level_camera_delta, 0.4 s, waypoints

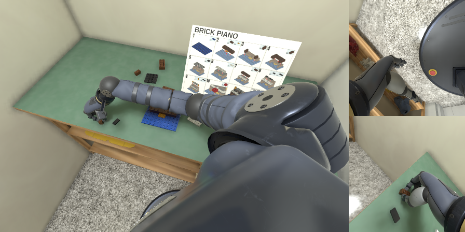R -323 614 367, 0 100 0, -100 0 1, 2, tips 16 35 124, 17 60 125, 6 43 71, -10 40 63, -21 39 57. L -184 975 -268, 65 66 -38, 69 -72 -8, 96, tips 15 12 123, 21 -106 124, 4 -106 125, -13 -107 122, -28 -104 102. Base. Head -43 58. Camera 1435, 0 85 53, 100 0 0

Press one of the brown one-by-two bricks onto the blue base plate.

R527475503500500499499t502516494i502485495m500500496r500500496l501501498 L500500500499500500500 B500500500
